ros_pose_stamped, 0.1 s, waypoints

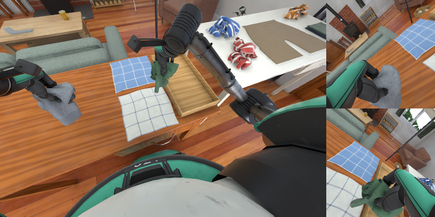R 451 -113 962, 0 -1 -100, 100 2 0, 12, tips 15 30 125, 22 58 126, 5 57 126, -13 53 123, -28 52 110. L 423 269 953, 0 0 -100, -100 -8 0, 10, tips 17 -30 125, 21 -55 126, 4 -54 126, -13 -49 122, -27 -49 109. Base. Head -15 55. Camera 121 -21 1276, 45 -15 -88, -26 -97 3
right_pose: {position: {x: 0.4508, y: -0.1125, z: 0.9623}, orientation: {x: 0.701, y: 0.713, z: -0.003, w: 0.004}}
right_gripper: {position: 0.0119}
right_thumb: {thumb_x: 0.0149, thumb_y: 0.0303, thumb_z: 0.1248}
right_index: {index_x: 0.0217, index_y: 0.0577, index_z: 0.1258}
right_middle: {middle_x: 0.0045, middle_y: 0.0567, middle_z: 0.1256}
right_ring: {ring_x: -0.0133, ring_y: 0.0531, ring_z: 0.1226}
right_little: {little_x: -0.0279, little_y: 0.0520, little_z: 0.1097}
left_pose: {position: {x: 0.4227, y: 0.2692, z: 0.9527}, orientation: {x: 0.734, y: -0.679, z: 0.000, w: 0.002}}
left_gripper: {position: 0.0097}
left_thumb: {thumb_x: 0.0167, thumb_y: -0.0297, thumb_z: 0.1252}
left_index: {index_x: 0.0206, index_y: -0.0547, index_z: 0.1261}
left_middle: {middle_x: 0.0035, middle_y: -0.0541, middle_z: 0.1262}
left_ring: {ring_x: -0.0132, ring_y: -0.0490, ring_z: 0.1220}
left_little: {little_x: -0.0274, little_y: -0.0491, little_z: 0.1094}
base: {forward: 0.0000, left: 0.0000, turn_left: 0.000}
head: {pan: -0.263, tilt: 0.961}

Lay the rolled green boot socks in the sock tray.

right_pose: {position: {x: 0.4512, y: -0.1103, z: 0.9628}, orientation: {x: 0.702, y: 0.712, z: 0.000, w: 0.004}}
right_gripper: {position: 0.0000}
right_thumb: {thumb_x: 0.0168, thumb_y: 0.0512, thumb_z: 0.1179}
right_index: {index_x: 0.0206, index_y: 0.0461, index_z: 0.1216}
right_middle: {middle_x: 0.0044, middle_y: 0.0520, middle_z: 0.1235}
right_ring: {ring_x: -0.0125, ring_y: 0.0518, ring_z: 0.1214}
right_little: {little_x: -0.0277, little_y: 0.0527, little_z: 0.1096}
left_pose: {position: {x: 0.4227, y: 0.2708, z: 0.9523}, orientation: {x: 0.735, y: -0.678, z: 0.001, w: 0.003}}
left_gripper: {position: 0.0000}
left_thumb: {thumb_x: 0.0164, thumb_y: -0.0521, thumb_z: 0.1181}
left_index: {index_x: 0.0201, index_y: -0.0428, index_z: 0.1220}
left_middle: {middle_x: 0.0042, middle_y: -0.0472, middle_z: 0.1230}
left_ring: {ring_x: -0.0128, ring_y: -0.0474, ring_z: 0.1212}
left_little: {little_x: -0.0273, little_y: -0.0491, little_z: 0.1094}
base: {forward: -0.0007, left: -0.0390, turn_left: -0.022}
head: {pan: -0.252, tilt: 0.961}
